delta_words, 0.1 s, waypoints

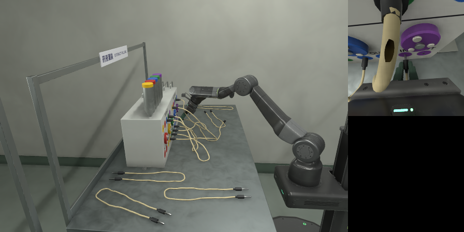R 24 616 1569, -60 80 8, 13 0 99, 13. Base. Camera 686, -2 36 93, 100 5 0

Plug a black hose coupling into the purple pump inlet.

R left 21 up 3 away 4 tipaway 0 close 13 B500500499
